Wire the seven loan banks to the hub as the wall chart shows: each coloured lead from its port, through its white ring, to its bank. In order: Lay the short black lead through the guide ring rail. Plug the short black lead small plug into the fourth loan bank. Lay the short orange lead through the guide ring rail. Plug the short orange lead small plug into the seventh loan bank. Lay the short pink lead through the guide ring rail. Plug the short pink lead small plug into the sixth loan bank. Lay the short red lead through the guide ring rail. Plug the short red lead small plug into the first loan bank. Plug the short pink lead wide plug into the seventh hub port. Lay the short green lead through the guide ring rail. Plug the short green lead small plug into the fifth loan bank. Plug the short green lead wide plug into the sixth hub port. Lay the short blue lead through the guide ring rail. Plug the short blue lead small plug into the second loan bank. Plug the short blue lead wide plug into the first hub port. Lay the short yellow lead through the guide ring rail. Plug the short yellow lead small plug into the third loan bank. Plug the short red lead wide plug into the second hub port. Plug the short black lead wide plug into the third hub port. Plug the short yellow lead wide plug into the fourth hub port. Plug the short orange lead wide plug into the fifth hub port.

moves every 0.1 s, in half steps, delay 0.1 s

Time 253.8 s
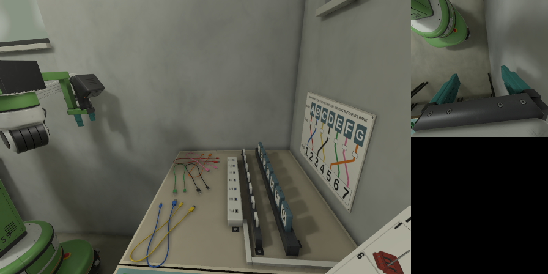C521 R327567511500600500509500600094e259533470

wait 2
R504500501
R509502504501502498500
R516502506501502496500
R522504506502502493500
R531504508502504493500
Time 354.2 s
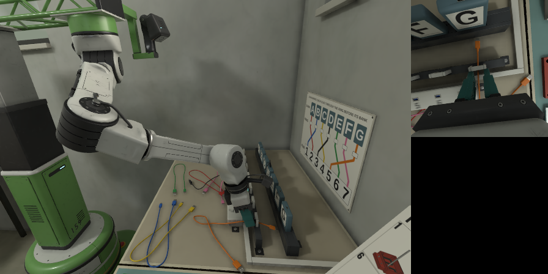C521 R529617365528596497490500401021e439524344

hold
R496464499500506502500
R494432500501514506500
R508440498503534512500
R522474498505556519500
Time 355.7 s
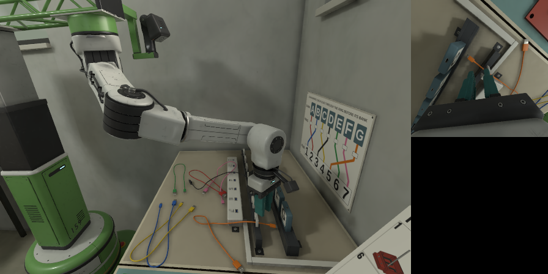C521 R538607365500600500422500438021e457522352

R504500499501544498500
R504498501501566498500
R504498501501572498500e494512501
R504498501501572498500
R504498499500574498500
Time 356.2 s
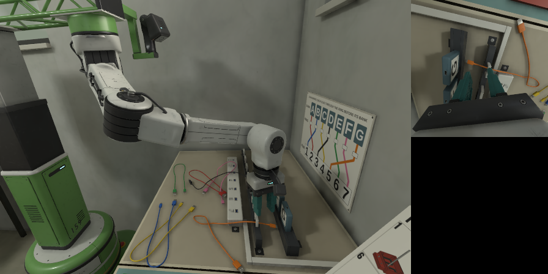C521 R540607365502600501401502486040e456524352

R504500501500574498500
R504500501500574498500e497512503
R504498499500574498500
R504498499499572496500
R504500501499572496500
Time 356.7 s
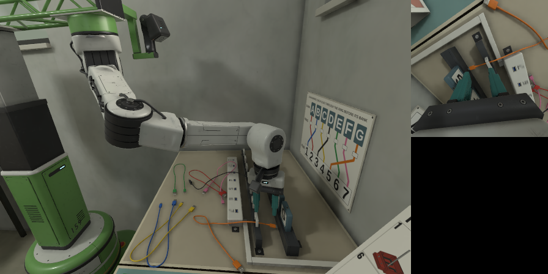C521 R541607365504600498414504550040e455528353

R504498501499574496500e501514506
R504500501498574499500
R506500500498574499500
R506504500497574497500
R507506502495574497500
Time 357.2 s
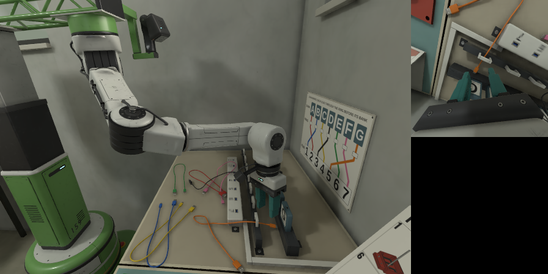C521 R542607365504600493464507593040e456533356

R509506502493572498500e517514518
R509506502491572498500
R506504500494558500500
hold
R502500500498508500500
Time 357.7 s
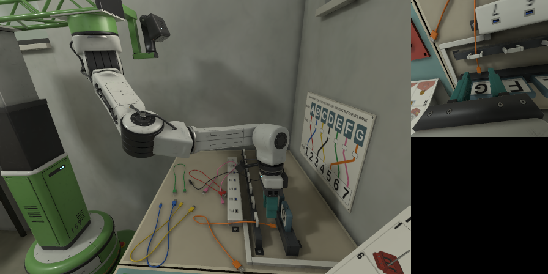C521 R544608365500599487514512598040e460537360

hold
R500500500
hold
hold
hold
R498500500
hold
hold
hold
R500498500500500500481
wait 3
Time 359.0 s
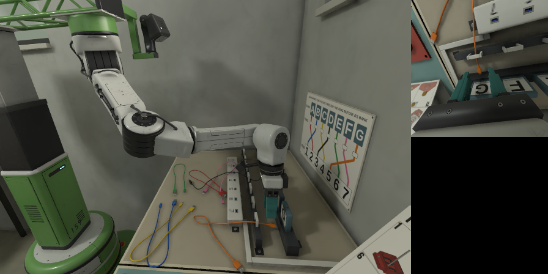C521 R544608365499599487515513598040e460537360

hold
hold
hold
hold
R499512496509502496500
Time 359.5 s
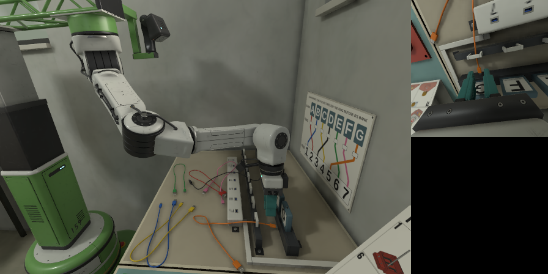C521 R544608365499599487515513598021e460537360

R498530490526504487500
R498542486531506486500
R499540490526504489500
R501536498515502494500
R500532500e500510506
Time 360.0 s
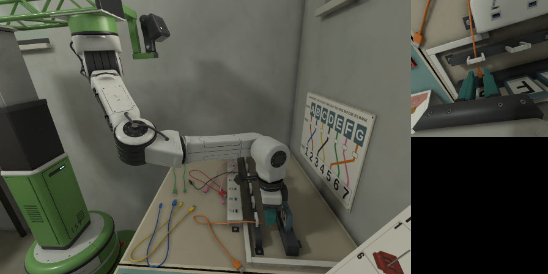C521 R544617363508600506519493598021e455543361

R502522501e503504505
R502510500e503500503
R500502500
hold
hold
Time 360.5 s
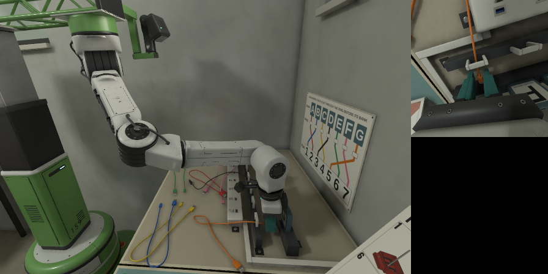C521 R544621363508599507519492598021e455543361

R500500500500500500478
hold
hold
hold
hold
hold
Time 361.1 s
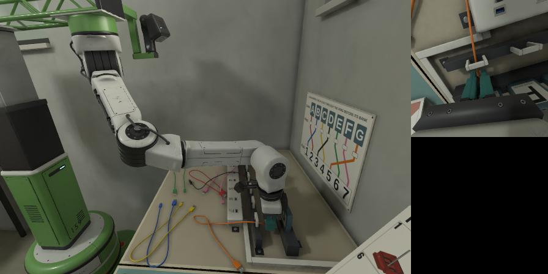C521 R544621363508599507519492598010e455544361

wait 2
R488468501500496500500
R480436501500488500500
R483426496500466500500
R488436495499442504500e503450472
R494444491498430507500e520446480
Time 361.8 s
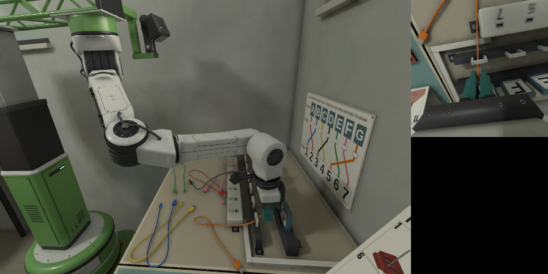C521 R541608363506599508496492600010e452538356

R498452490496426507500e528448489
R504464491494428510500e535454499
R508472490491428513500e541456508
R510480489487428512500e542462512
R512484491484430510500
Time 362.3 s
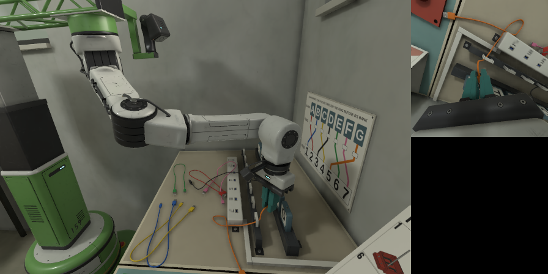C521 R542600360494600503441494581010e459528355

R513486493482430509500
R514488492479430507500
R515490494478430504500e515476502
R515490496478430502500e505476497
R516490498477430498500e498478490
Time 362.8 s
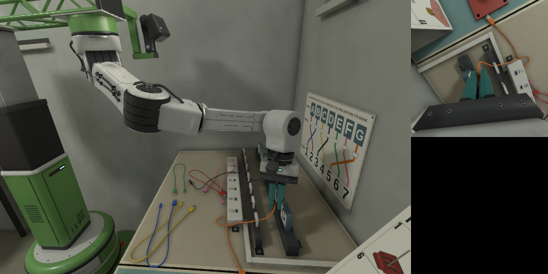C521 R545596358494597478403499524010e466520357

R516490500478430495500
R515490502480430493500
R515490502481430490500
R516492504481430488500
R516492504481432484500e464486472
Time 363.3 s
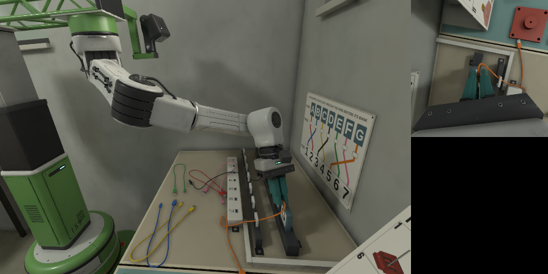C521 R550594358520591464408504461010e461516352

R516492506482434478500
R518494508481434474500
R521498509481436468500
R521500511484438463500
R521502511489440457500
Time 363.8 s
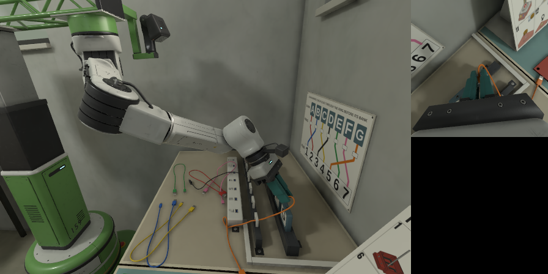C521 R555593361560575472447511416010e447518345

R520504507492444454500
R514514505498452459500
R505524505500462467500
R500526502501478481500
R500520498
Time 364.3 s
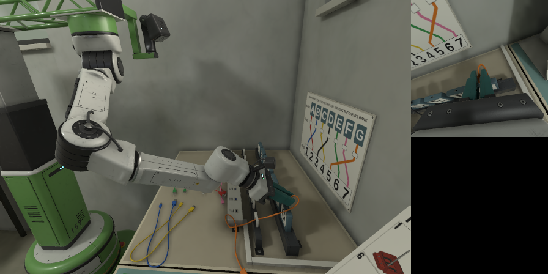C521 R558597363585552498487517402010e430539348

R501508498
hold
hold
R503504497
R507504496
R509504494
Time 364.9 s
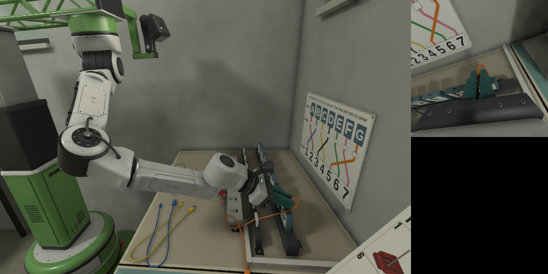C521 R558598362586552499488518402010e430540348

R509506494
R508506490
R505506486
hold
hold
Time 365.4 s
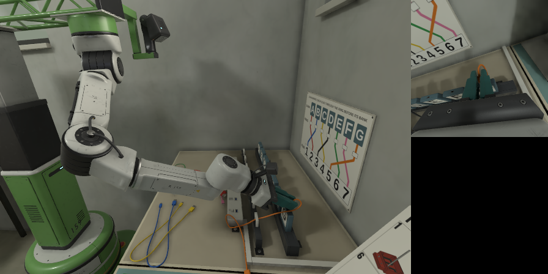C521 R559598361585552499488518402010e431540348

R500502494
hold
hold
R501504498498498500500
R502504500498496499500
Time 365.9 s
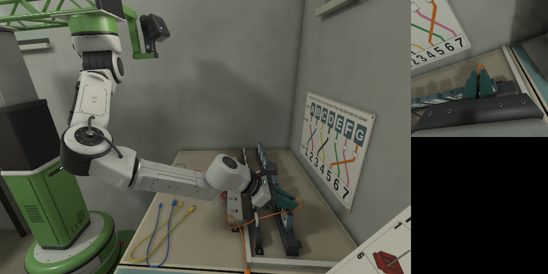C521 R559598361586552500489518402010e431540348

R502506500497504497500
R500506500496510491500
R500504500490504484500
R499504502484494477500
R499504502481496474500
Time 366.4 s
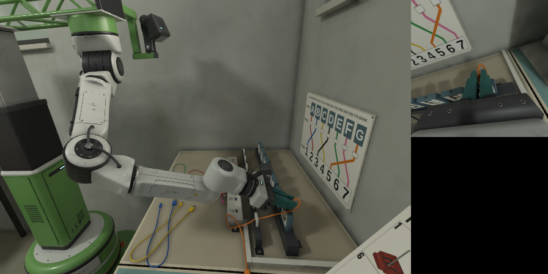C521 R559598361591542496491511401010e425553355

R496506501481502474500
R496508501484502477500
R496510501487498483500
R498510500494498491500
hold
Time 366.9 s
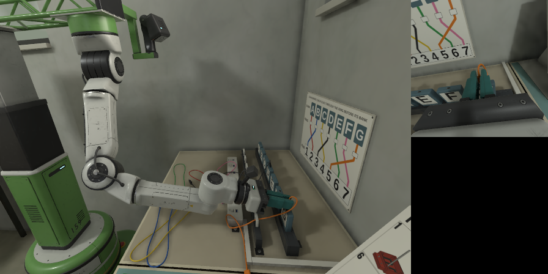C521 R558598362597524493493500400010e419572375

R500510498
hold
hold
R500512500
R500514500
R500518500
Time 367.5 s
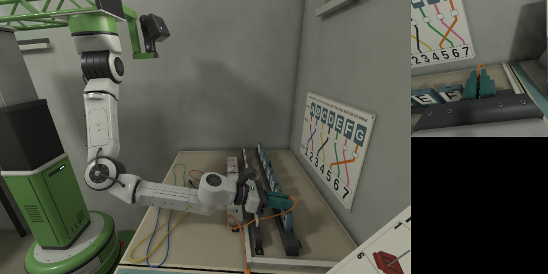C521 R557598362597523493493500400010e419574378

R500520500
R500516500500500502500
R500518500
hold
hold
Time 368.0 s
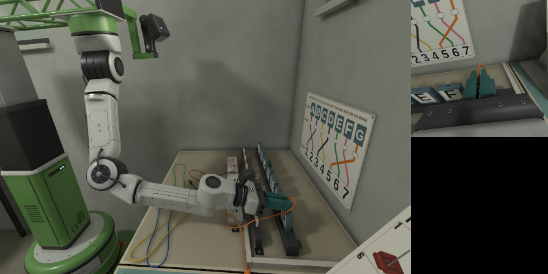C521 R557599362597522493493499400010e419576381

R502510500
R502504500
hold
hold
R500500500500500500500
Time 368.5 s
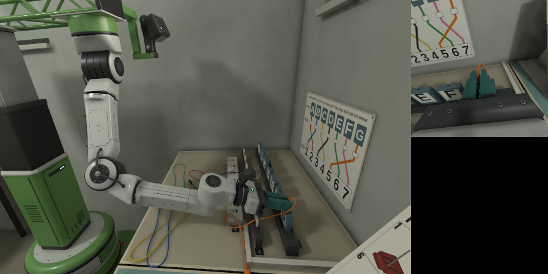C521 R557599362597523493493500400010e419574378

hold
hold
hold
R500500500500500500510
hold
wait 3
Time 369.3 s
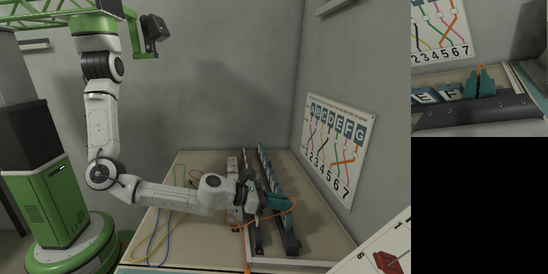C521 R557599362597523493493499400011e418575378

hold
hold
hold
R462496504501502504500
R427494506502502508500
R421492506502502516500
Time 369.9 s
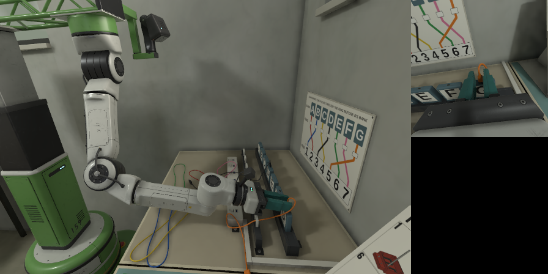C521 R552599363597525492492500400020e411572373

R436494508502502524500e460406395
R442496507504504530500e481392395
R442496507505504534500e495390408
R445494512506508546500e523374412
R445494520507514560500e559354415
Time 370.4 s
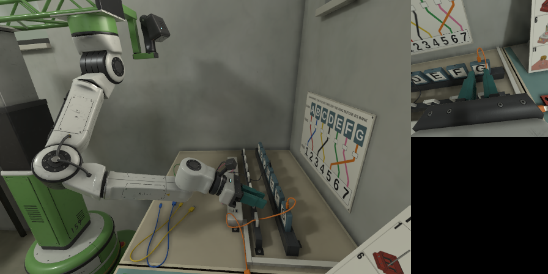C521 R536597365588547490489501401020e406545349

R458498521507512550500e561382441
R478500512502506524500e537440474
Re513482493
hold
hold
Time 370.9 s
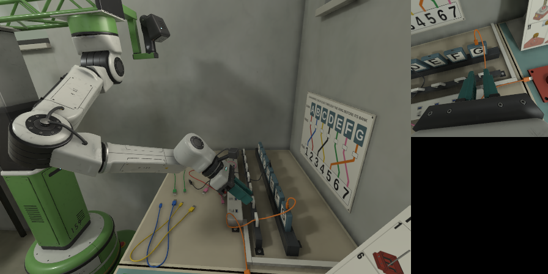C521 R529597368571569487482500402020e414530341

hold
hold
hold
R502498500
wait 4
R500502502504504501500
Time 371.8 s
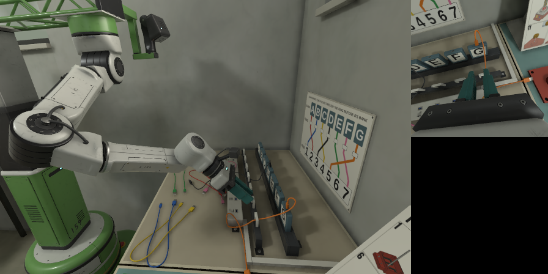C521 R529596368571569487482500402020e414530341

R502504510511512503500
R507508519520520507500e524504504
R507514529529530509500e536502505
R506518538536540513500e545506507
R501524551542548518500e552508509
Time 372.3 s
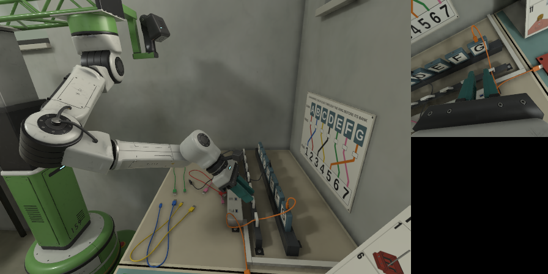C521 R530599373564576488461518410020e421531342

R496526563545554522500e557510514
R487528571544558528500e562510517
R475530581543560532500e563512521
R467528587538560536500e564510523
R459522589532558537500e562510525
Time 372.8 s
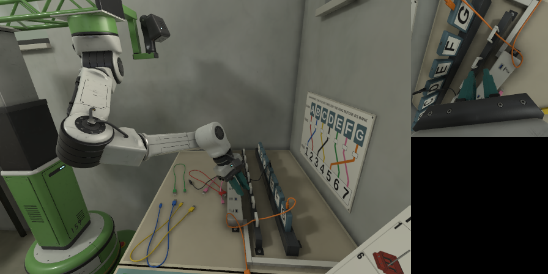C521 R527606390541591493421532448020e433534346

R452518587524552537500e558510526
R448512579518546537500e552508526
R450506569511540534500e546506525
R455502557507532529500e537506522
R463500542504524522500e527504516
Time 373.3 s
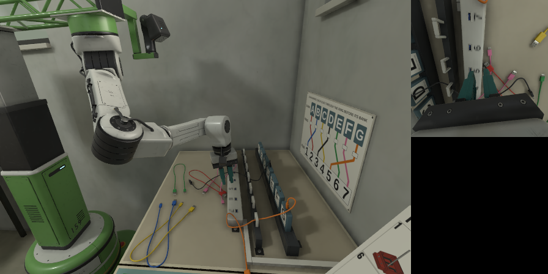C521 R514610412507600500400507493020e449537353

R476498527502514514500
R489498513500506506500
hold
hold
hold
R497530521523514500492
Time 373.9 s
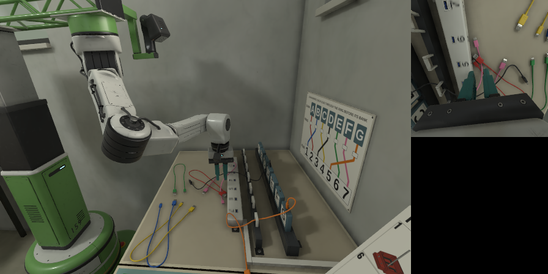C521 R511610416500600500400500500020e452537355

R495556538543524499500
R495546530535520499500
R499520513
R499524504
R498540500
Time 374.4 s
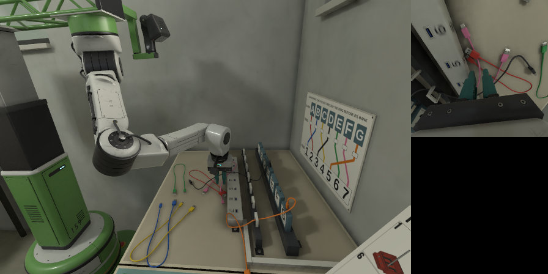C521 R510618421502598520401499512012e443547357

R498540500
R500528500
R500514500
hold
hold
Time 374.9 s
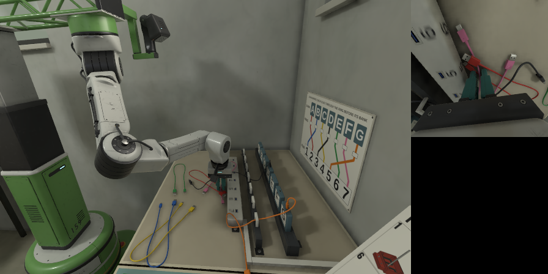C521 R510626421502598520401499512012e442550359

R500502500502500500488
hold
hold
hold
hold
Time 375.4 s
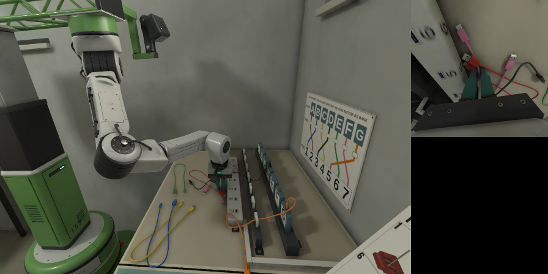C521 R510626421502598521401500512007e442550358

hold
hold
hold
R498470499498496500500
R497438497498490500500
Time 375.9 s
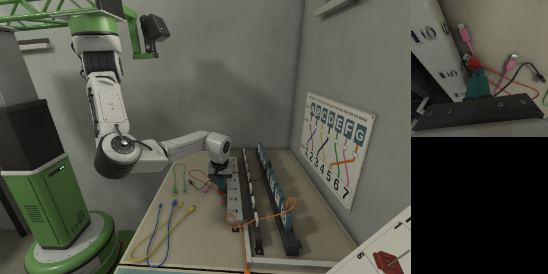C521 R510625421502598521401500512002e442549358

R494416483496476501500
R488422470492462500500
R483450457487446499500
R479484450485436498500
R478502446484430496500
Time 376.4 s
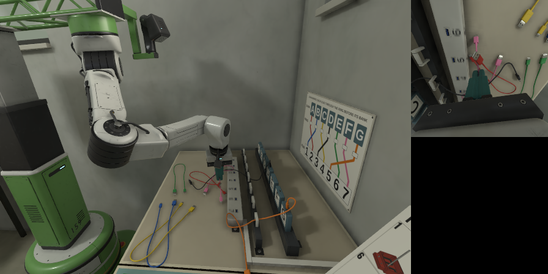C521 R508609416498599515401500485002e445537351

R477506444484428494500
R477506444485430491500e492450477
R478506446487430489500e483450475
R478508446489430488500
R478508446490428486500
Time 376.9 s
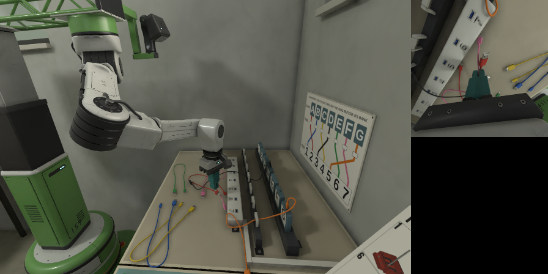C521 R501611400501600499434500425002e442521344

R487510448494428485500
R498514453496432485500
R522518465497448488500
R539518482498466492500
R531512494499482496500
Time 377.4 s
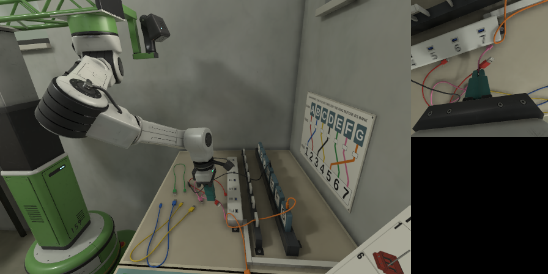C521 R502615389514599498484500401002e438514341

R512504499
hold
hold
hold
R500500500
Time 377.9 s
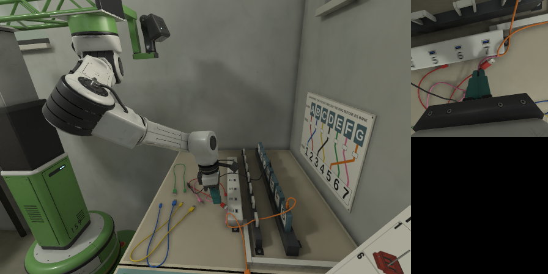C521 R505616388515599499489500401002e439514341

hold
R498502500
hold
hold
hold
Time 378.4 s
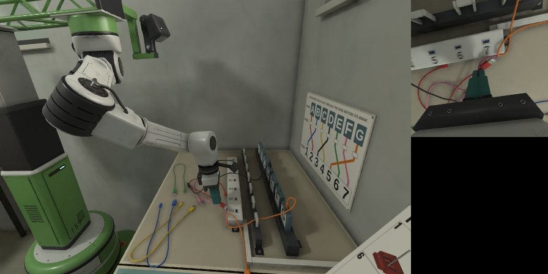C521 R504616388515599498489500401002e439514341

hold
R479498507
R458496513
R448492515
R452488514
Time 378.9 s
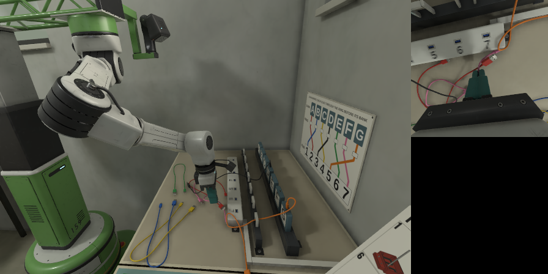C521 R499615390515599498489500401002e435515340

R466474511
R483458504
R499450502
R504450501
R504468499
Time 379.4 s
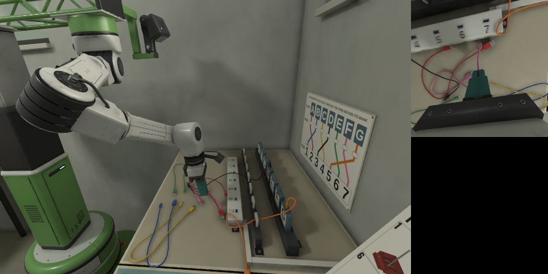C521 R493606392515599499489500401002e432507338

hold
hold
hold
hold
hold
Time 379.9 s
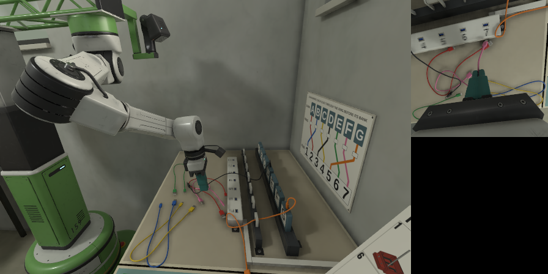C521 R494604392515599499489500401002e432506338

hold
R500498500
hold
hold
R501504498491486480500
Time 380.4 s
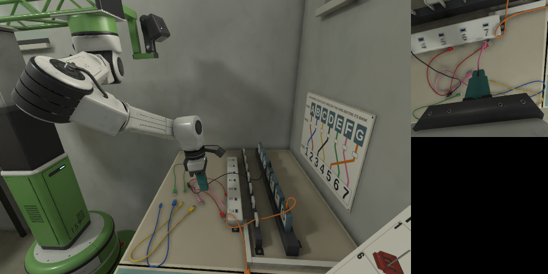C521 R494604392515599499489500401002e432506338

R505508495482472461500
R508514492479468452500
R514520492481468451500e411580506
R519526493486470454500e401588515
R521530495489472457500e384604532
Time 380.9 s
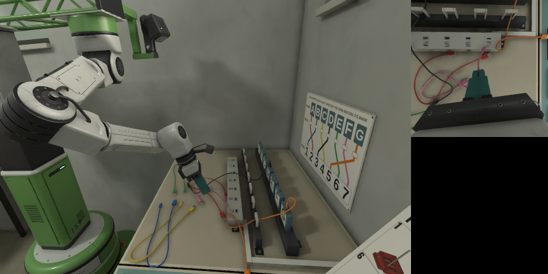C521 R496607390548587492510485402002e413523339

R525532494491474459500e371618554
R523530492492476463500e381610566
R515520494496484476500e426566548
Re472524520
hold
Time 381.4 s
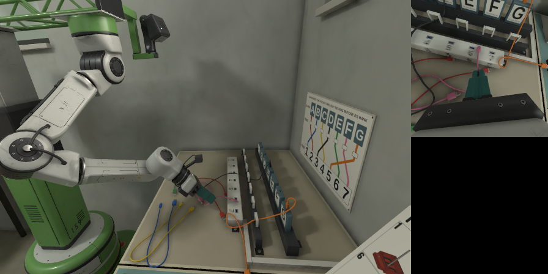C521 R501614388572570498523474406002e391543350

hold
hold
hold
hold
R496506501498506525500
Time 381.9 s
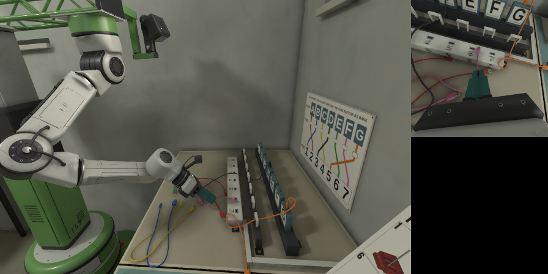C521 R501614388572570499523475406002e391543350

R492514500496514549500e619438451
R488518501495516561500e648428456
R484518502498516565500e648432474
R484516502498516565500e643434488
R484516502500516564500e635442504
